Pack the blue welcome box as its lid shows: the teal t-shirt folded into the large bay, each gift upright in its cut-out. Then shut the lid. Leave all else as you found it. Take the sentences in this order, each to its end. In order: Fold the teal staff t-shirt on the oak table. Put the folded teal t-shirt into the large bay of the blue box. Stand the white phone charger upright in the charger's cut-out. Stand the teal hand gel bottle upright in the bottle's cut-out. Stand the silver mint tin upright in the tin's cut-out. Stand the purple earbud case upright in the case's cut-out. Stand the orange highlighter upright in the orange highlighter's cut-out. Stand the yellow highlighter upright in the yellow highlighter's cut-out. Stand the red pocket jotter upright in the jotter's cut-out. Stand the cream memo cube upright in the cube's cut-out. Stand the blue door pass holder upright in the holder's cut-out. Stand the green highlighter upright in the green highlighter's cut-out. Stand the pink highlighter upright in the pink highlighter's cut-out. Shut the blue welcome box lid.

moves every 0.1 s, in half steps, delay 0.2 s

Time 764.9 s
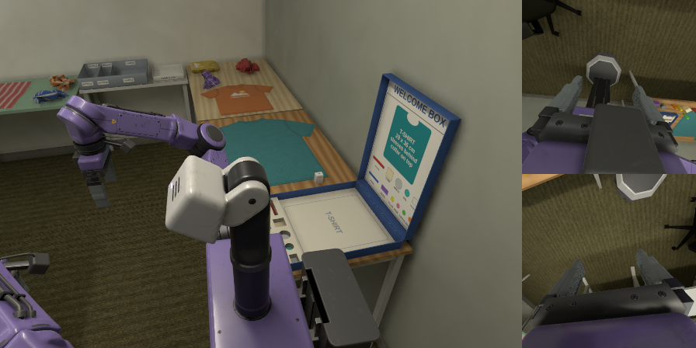C536 R404642427500600500515500401094e464629467 L399637331500600500485500599094e465595280

B501500499
B505500494
B511500486
B517500478
R496502501 B523499471
B529499463
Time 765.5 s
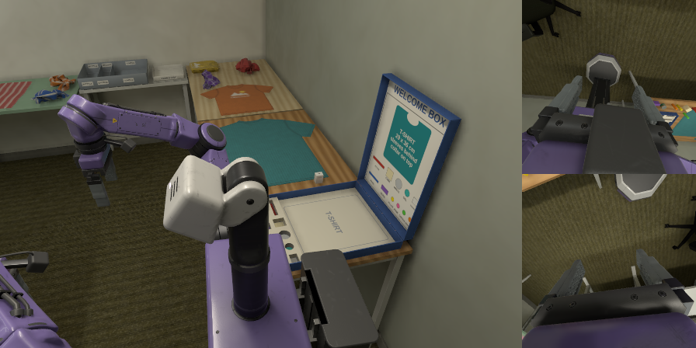C536 R404641429500600500513500401094e464629468 L397637332500600500487500599094e462595281

B535499457
L498500504 B540498452
B544498444
R498502502 B549497439
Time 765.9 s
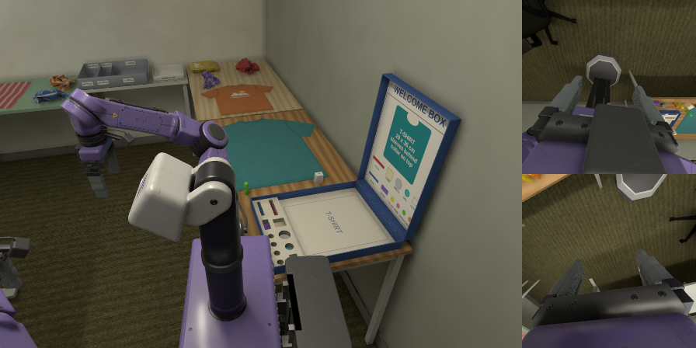C536 R401641439500600500501500400094e466629472 L383637344500600500498500600094e438595287

B553497435
B557496429
B560496425
B564495421
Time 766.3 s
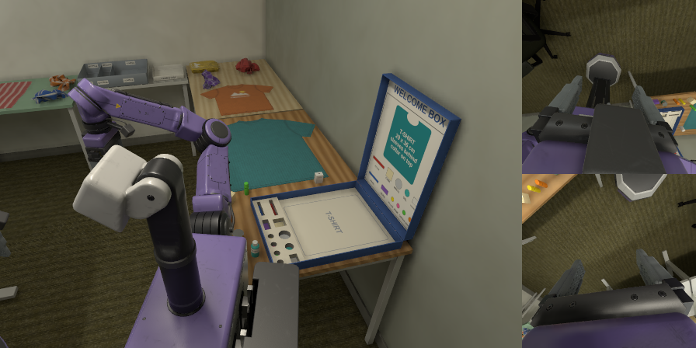C536 R399641454500600500486500401094e468629475 L366637363500600500514500599094e415595296

B566495419
B568495416
B569494415
B571494412
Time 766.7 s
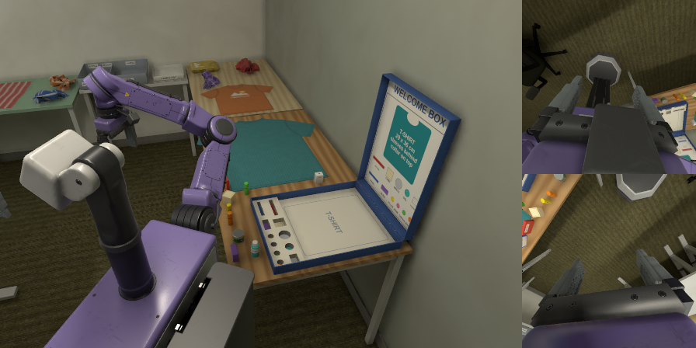C536 R401642478500600500461500408094e474629482 L346637399500600500539500592094e372595325

L504500503 B571494412
B571494414
B570494413
B570494415
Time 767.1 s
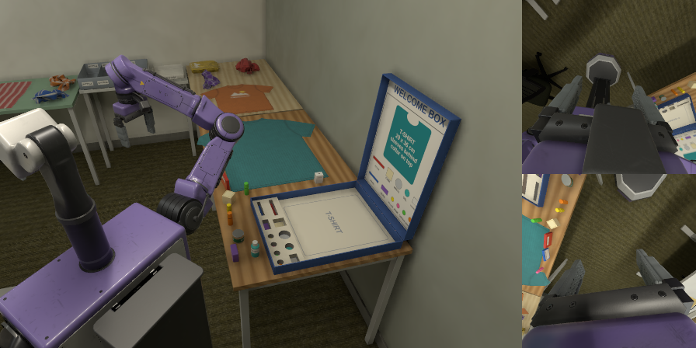C536 R409642501500600500439500421094e481629486 L336637438500600500561500579094e342595360

B568494417
B566494419
B563495423
B560495428
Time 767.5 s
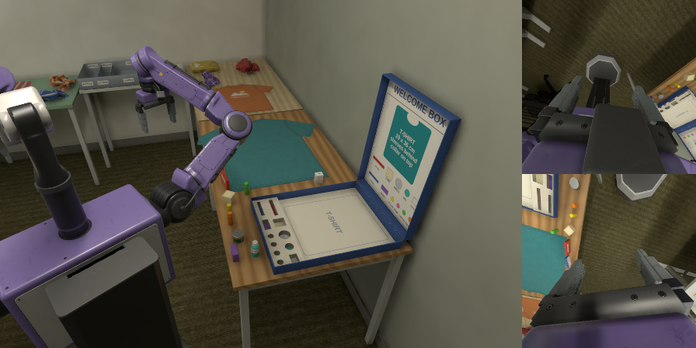C536 R422642521500600500421500438094e488629488 L335637478500600500579500562094e323595401

B557495431
B553496435
L501498498 B549496442
B544497448
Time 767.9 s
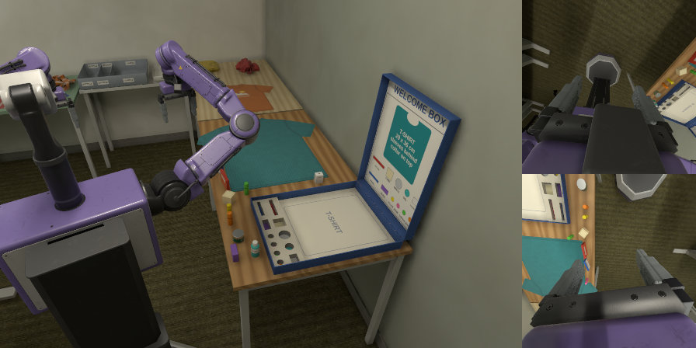C536 R437642535500600500410500457094e494629489 L343637511500600500590500543094e314595437

B539497454
B533498462
L499500496 B528498468
B523498477
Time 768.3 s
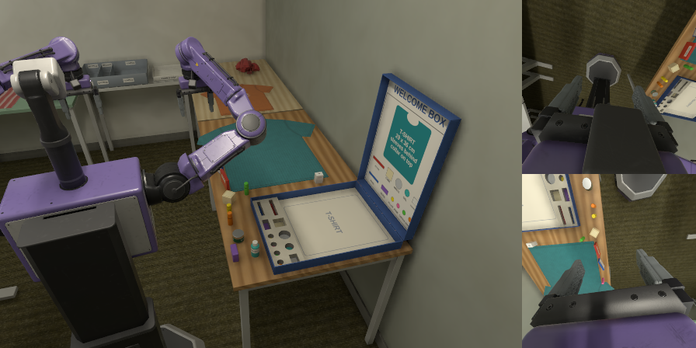C536 R450642543500600500404500472094e499629488 L354637534500600500596500528094e313595464

R499498498 B517499483
L497498497 B511499491
hold
B504499499
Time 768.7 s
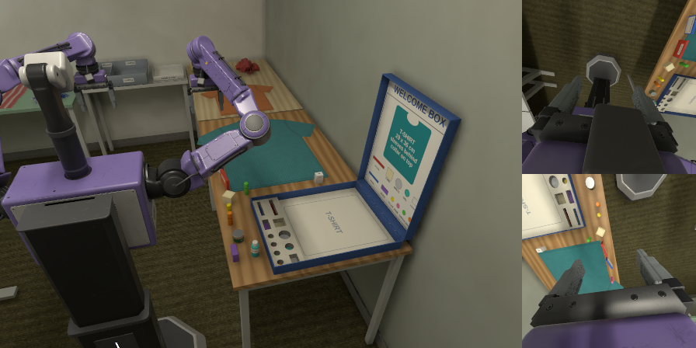C536 R456642546500600500402500478094e500629489 L359638545500600500598500522094e314595475

R499498496 B508499498
B516499498
B524499501
B532499506
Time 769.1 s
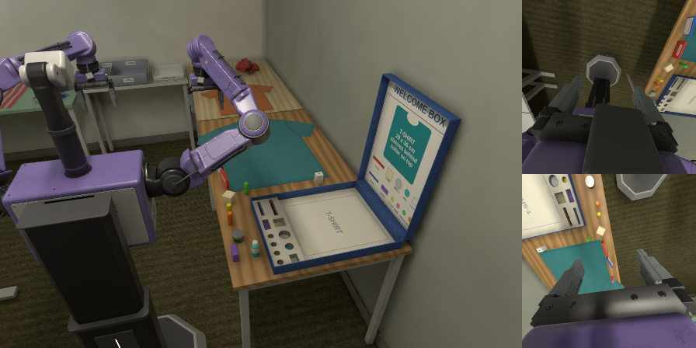C536 R456641547500600500402500480094e500629491 L359637546500600501598500521094e313595479

B539500509
B546500511
B551501510
B557501509
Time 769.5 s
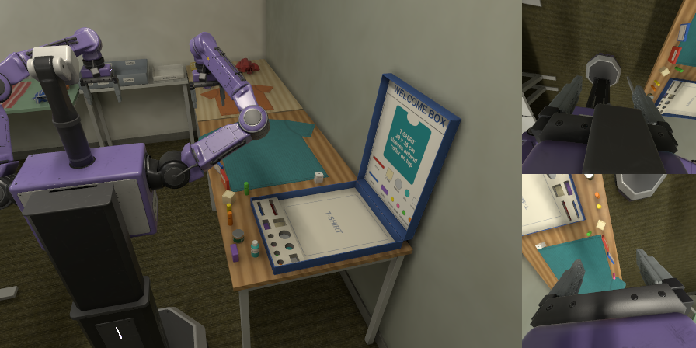C536 R455642561500600500402500481094e497629505 L358637561500600500598500520094e310595495

B562501509
B566502507
B569502507
B572502505
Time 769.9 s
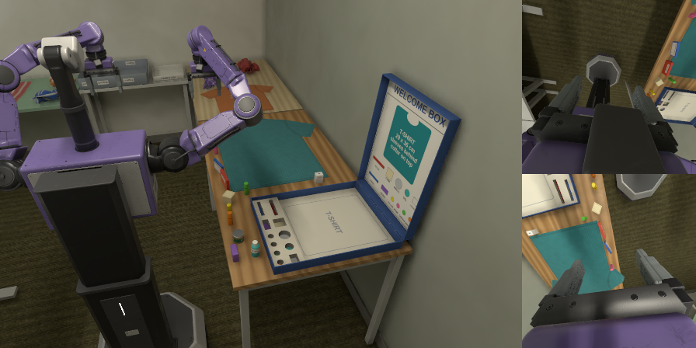C536 R449641584500600500402500480094e492629530 L353637584500600500598500520094e305595519

B575502502
B576502502
B576502500
B575502499
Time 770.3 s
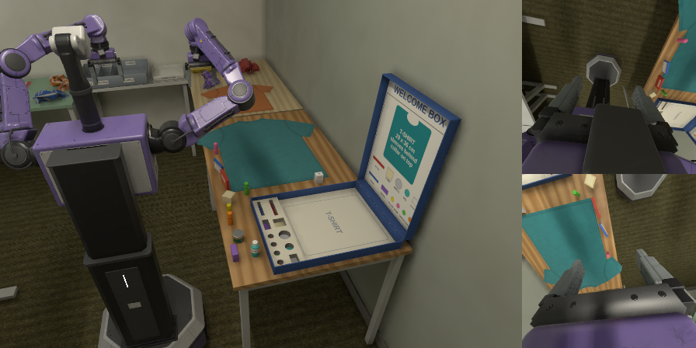C536 R442641615500600500402500479094e485629562 L345637614500600500598500521094e298595548

B574501498
B573501497
B570501497
B566501498
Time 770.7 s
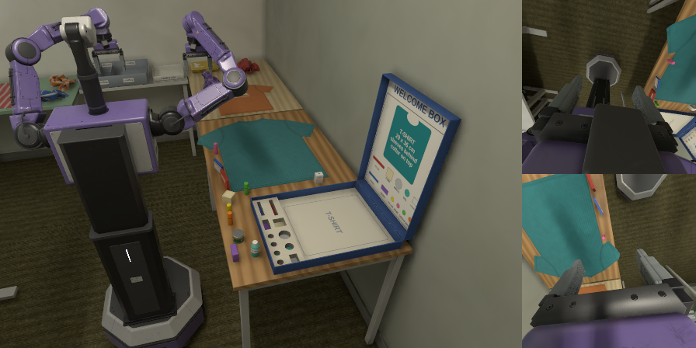C536 R435642642500600500402500478094e480629585 L339638641500600500598500522094e293595571

B561501498
B557501498
B552501498
B545501497
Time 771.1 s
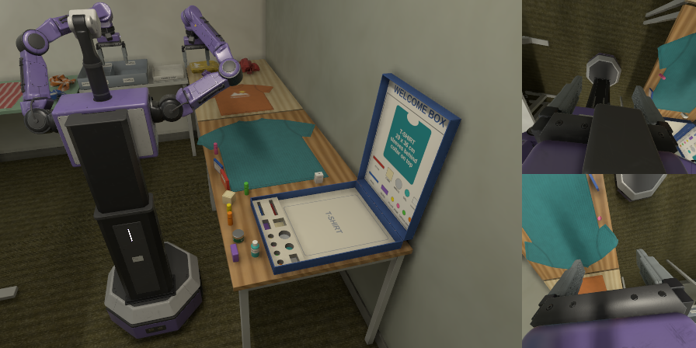C536 R429642672500600500402500479094e473629617 L332638671500600500598500522094e286595604

B538501497
B532501498
B525501498
B517500497
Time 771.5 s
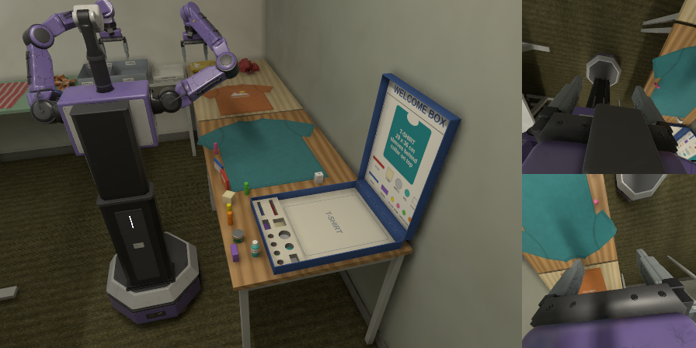C536 R425642690500600500402500479094e469629634 L328638689500600500598500522094e282595620

B509500497
B503500498
B501500496
B503500489
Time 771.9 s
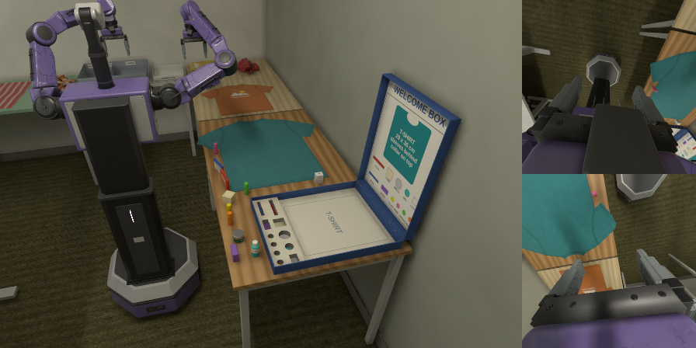C536 R424642696500600500402500479094e468629637 L328638695500600500598500521094e282595625

B506500481
B508500473
B510500465
L504500501 B512500458
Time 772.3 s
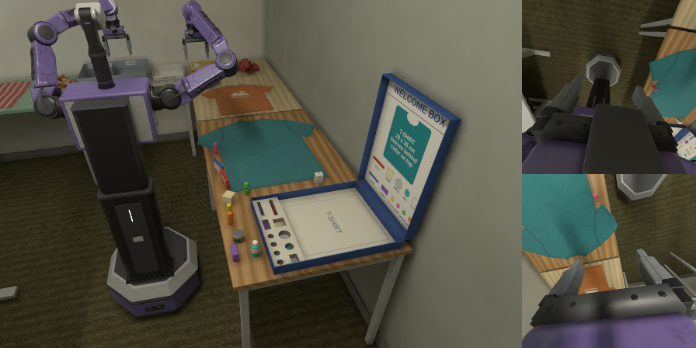C536 R428641693500600500401500483094e471629633 L332637696500600500599500517094e284595630

R503498496 B514500451
B515500445
B517499439
B518499433
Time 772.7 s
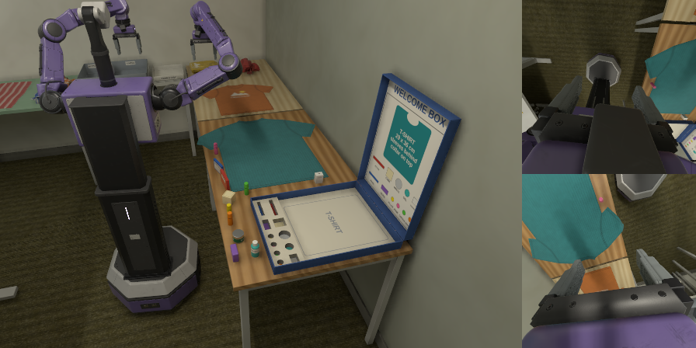C536 R439642689500600500400500493094e474629626 L343637702500600500600500507094e288595640

B520499428
R502502500 B521499424
B523499419
L502500500 B523498415
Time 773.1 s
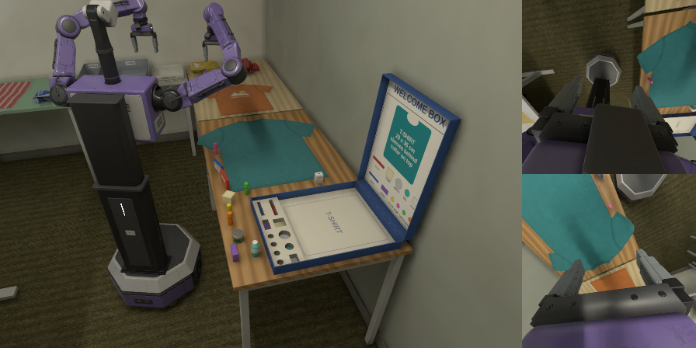C536 R455641679500600500401500511094e479629610 L363637709500600500599500489094e298595657

B524498412
B525498410
B526498409
B526498407
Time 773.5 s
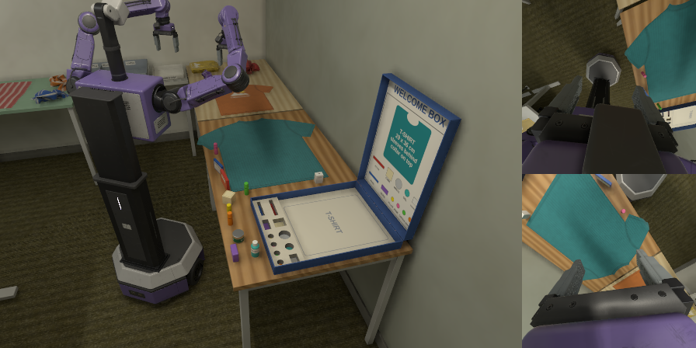C536 R473642662500600500406500533094e480629589 L390638712500600500594500467094e315595676

B525497406
B525497407
B526497409
B526497412
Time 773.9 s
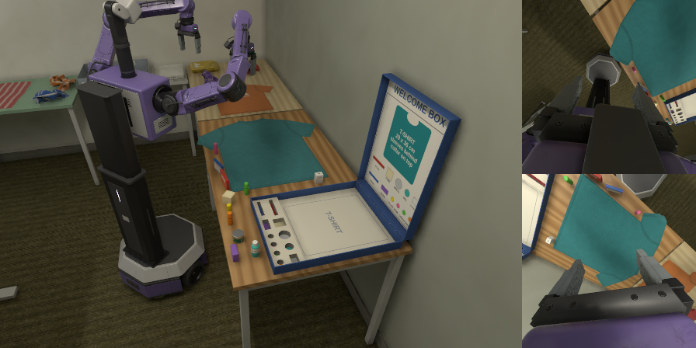C536 R489642635500600500419500559094e474629560 L425638706500600500581500441094e346595695

B525497413
B523498416
B523498421
L497498498 B522498424
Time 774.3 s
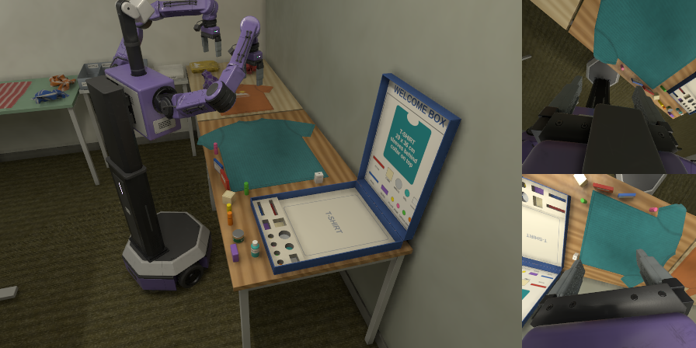C536 R497642608500600500437500577094e464629540 L452638694500600500563500423094e372595703

B521498427
B519498433
B518498438
B516498444
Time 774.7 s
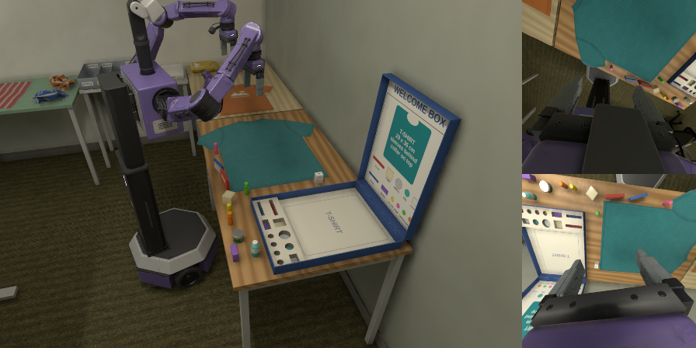C536 R498642584500600500455500589094e451629526 L472637677500600500545500411094e396595704

B515498450
L497500501 B513499456
B511499462
R499498502 L499500504 B509499468
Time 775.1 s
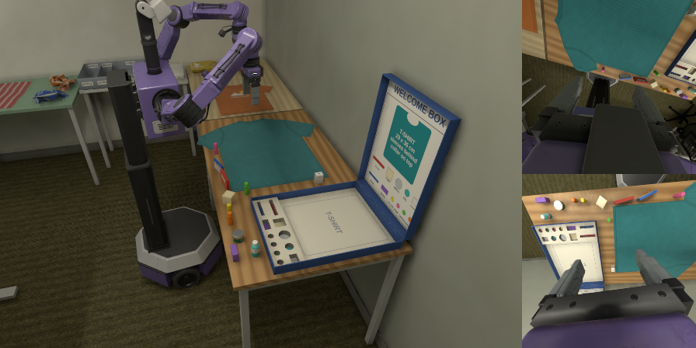C536 R495642568500600500468500595094e443629519 L484637664500600500532500405094e410595702

B507499474
B505499481
B503499488
R499500504
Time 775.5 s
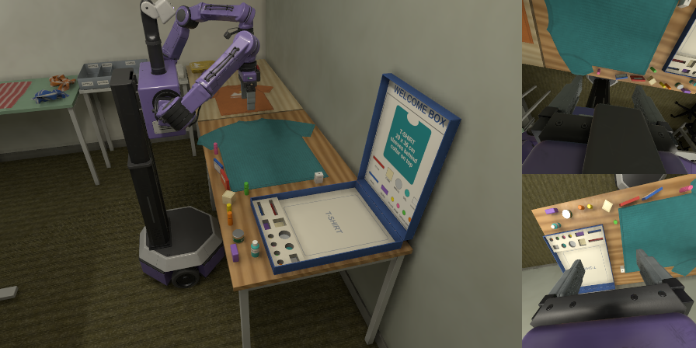C536 R492642558500600500478500598094e434629513 L491638654500600500522500402094e421595700

hold
hold
L500500502
hold
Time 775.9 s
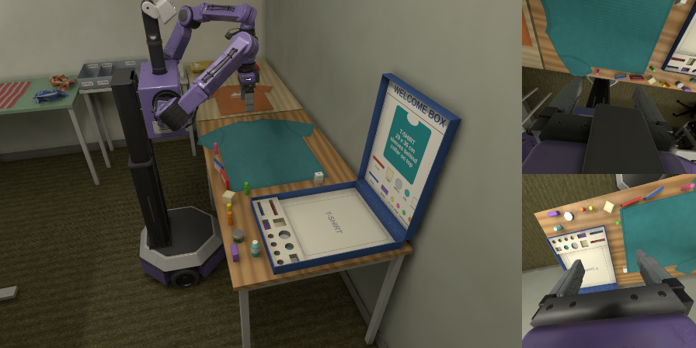C536 R492642557500600500480500598094e434629513 L491637653500600500521500402094e422595699

hold
hold
R500498500
hold
hold
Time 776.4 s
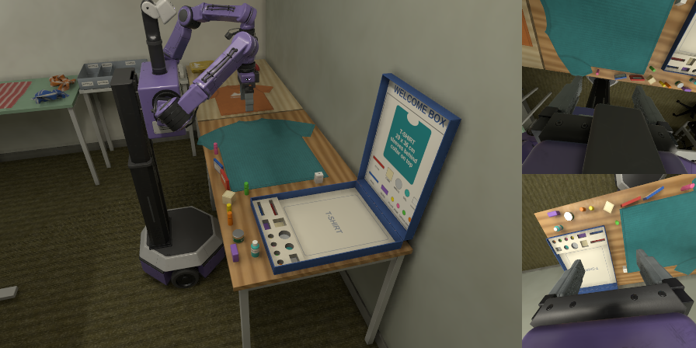C536 R492642557500600500480500598094e434629513 L491638653500600500520500402094e422595700

hold
R500498500 L500498500 B500500500
R500488500e500488500 L500488500e500488500
R500472500e500472500 L500472500e500472500
R500452502e500454500 L500454500e500456500
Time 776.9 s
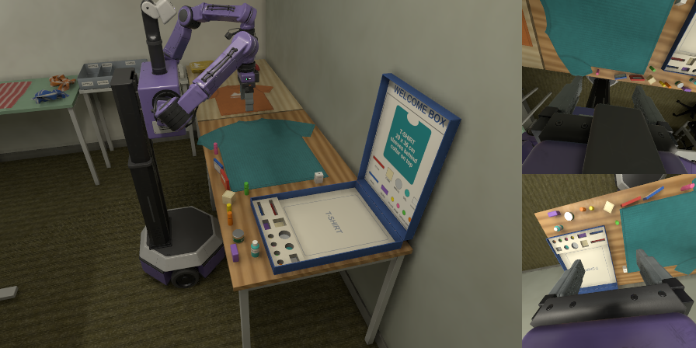C536 R492641557500600500480500598094e434628513 L491637653500600500520500402094e422594699

R498442502e500444502 L498442500e500448498
R498438500e500440502 L498438502e498446498
R500446500e500446500 L498444502e498448500
R500460500e501458496 L500460500e500450502
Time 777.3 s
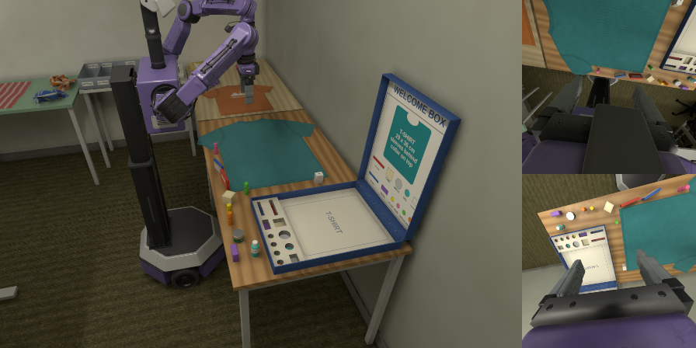C536 R492631557500600500480500598094e434619513 L491628653500600500520500402094e422586699

hold
hold
hold
hold
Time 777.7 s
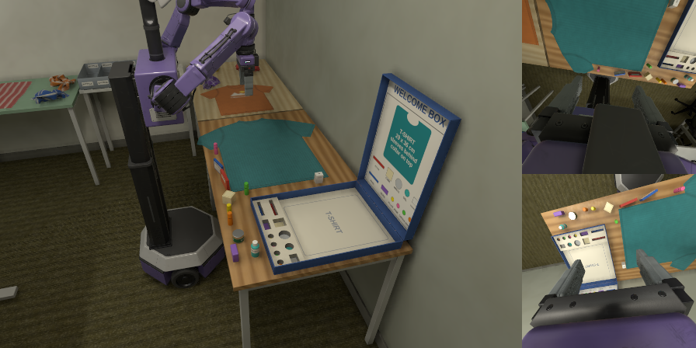C536 R492627557500600500480500598094e434614513 L491623653500600500520500402094e422579699

L500498502
hold
L500502502
R500508502500496500500 L496512507500506500500
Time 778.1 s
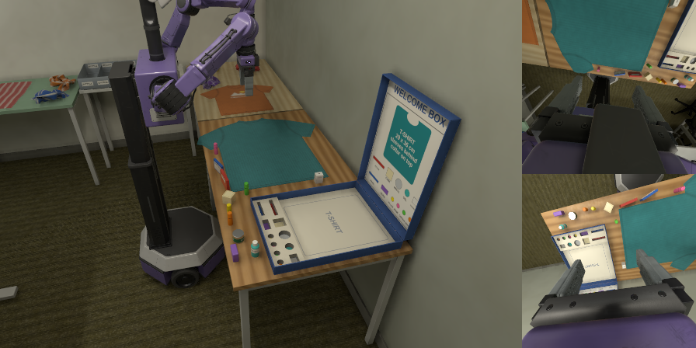C536 R492627557500600500480500598094e434614513 L491623653500600500520500402094e422580699

R499520506500490500496 L493524513500510500496
R498532510500484500500 L490538520500516500500
R497536514500482500495 L487548524500518500495
R497542514500480500500 L484554529500522500500
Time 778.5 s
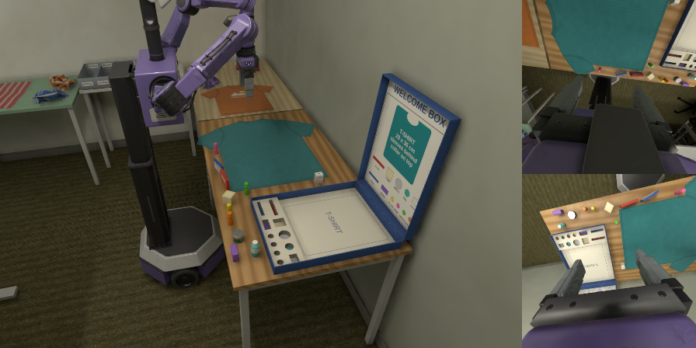C536 R492629557500600500475500597090e434616512 L490626655500600500515500401090e421579703

R497544514500478500497 L483558531500524500497
R497550516500474500500 L483564533500526500500e499512555
R498554518500472500497 L482570535500528500496e502516558
R498560520500470500500 L480576539500530500500e502520562
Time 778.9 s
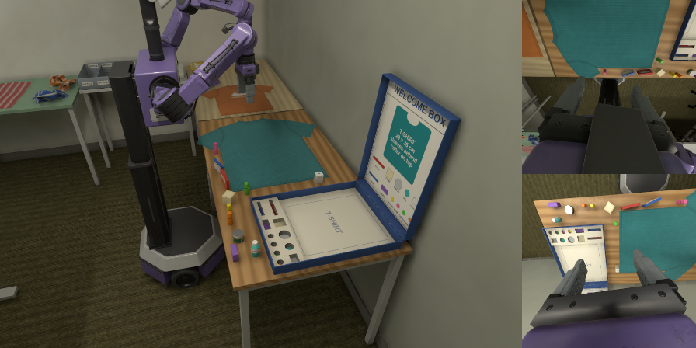C536 R491637560500600500462500592084e435621511 L488637660500600500501500400084e420580711

R498564520500470500496 L477580542500532500496e502522560
R496566520500468500500 L477584544500534500500
R496568520500466500496 L477588544500536500495
R496570522500464500500 L476592546500536500500
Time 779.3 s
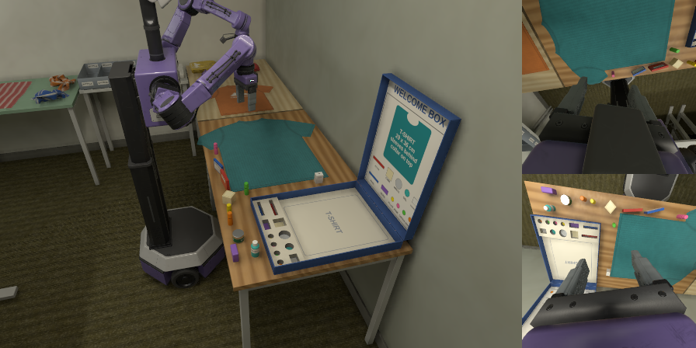C536 R491649563500600500445500584077e436627509 L484651668500600500482500402076e421584722

R496574522502464500495 L474596548500538500496e505540562
R495576523502462500500 L473598550500538500500e505546562
R495578523500462500496 L473600552500540500495e505550562
R495578523500460500500 L473602554502540500500e504552558
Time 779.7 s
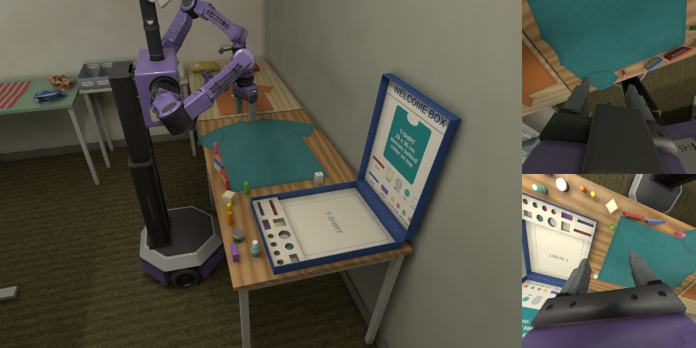C536 R490660567500600500430500571068e436630509 L480666675500600500462500407067e421589730

R495580523500460500496 L471602553502542500495
R497580524500460498500 L471602551500540500500
R497580524500462498495 L473602552500540500496
R495580525500462500500 L473602552500540500500e498562549
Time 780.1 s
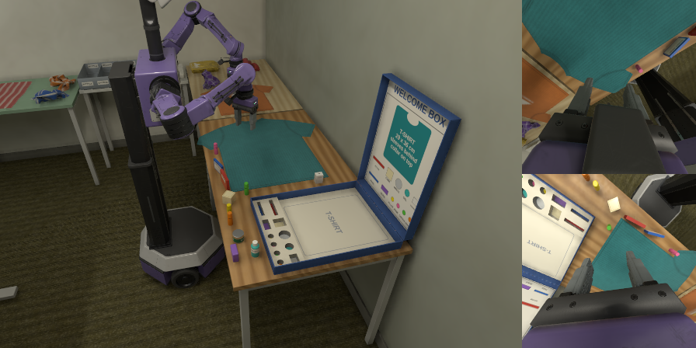C536 R489676571500600500413500549060e436634508 L475686685500600500437500422057e422600743

R495580525502460500496 L469602551500540500496e497564546
R495580523502460500500 L462600543500538500500e493562542
R494580521500462500500 L456596534500534500500e493554533
R489584516500466500500 L445592519500530500500e497550524
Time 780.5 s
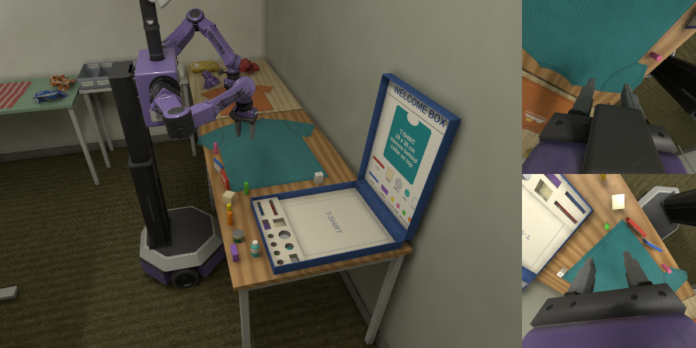C536 R489691576500600500404500526051e438635509 L469705694500600500420500440049e421611751

R485588513500468498496 L437586507500524500497e498540520
R482592508500474498500 L431582500500522500500e503540513
R478592506500476498500e510518502 L431578496500520500500e506538511
R477592503500478500500e511518504 L433576496500518500500e509540508
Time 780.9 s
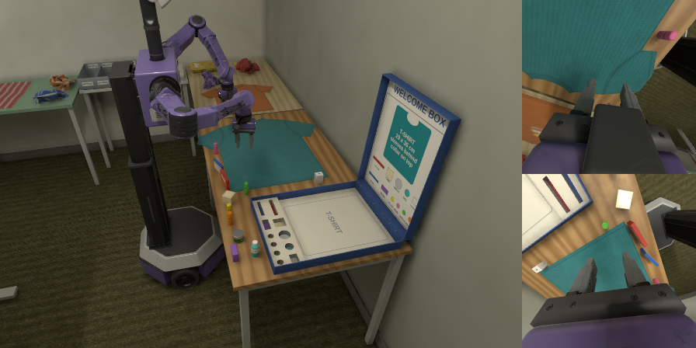C536 R487704578500600500400500508047e440635510 L460719697500600499412500452046e421618755

R477590503502480500497 L435572497500516500500e509542506
R479584504500480500500 L439568498500516500500e509544504
R479580504500482500500 L442564496500516500497
R481574502500482500500 L447560497500514498500
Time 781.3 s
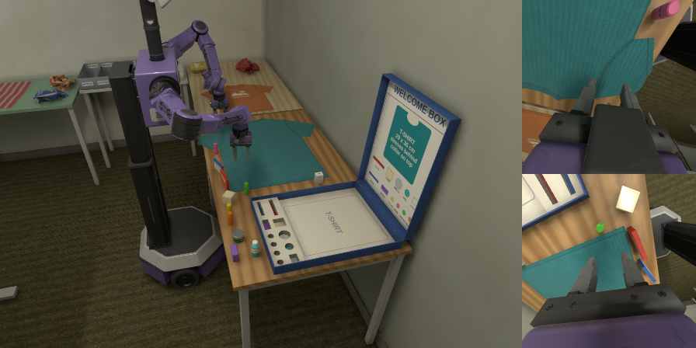C536 R482723579500600500400500493044e443638511 L447734696500600500407500464046e422627757

R483568503502486500500 L451556498500514500500
R485560501502486498500 L458550497500512500500
R485554503500488498497 L460546498500512500500
R487548501500488500500 L465538499500510500500
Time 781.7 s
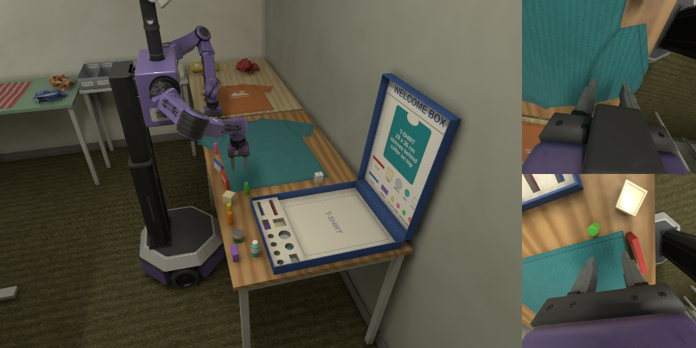C536 R479736580500600500401500483044e448639514 L438745695500600500404500472043e425634757

R489538502500490500500 L471530500500508500500
R494522501 L484518501
hold
hold
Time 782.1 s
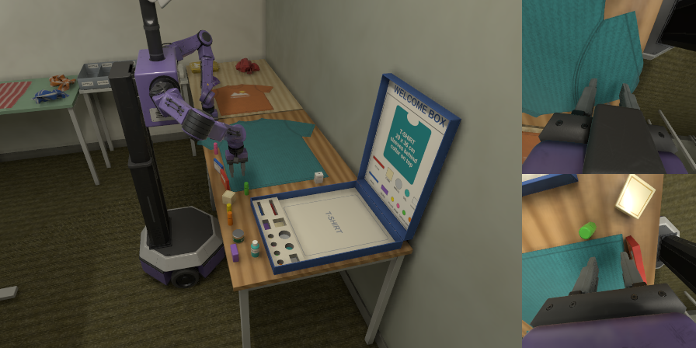C536 R477743580500600500403500477041e451640516 L433750695500600500403500477043e426638756

hold
R502508500 L498504500
R502518500 L494510499
R502530500 L490518498
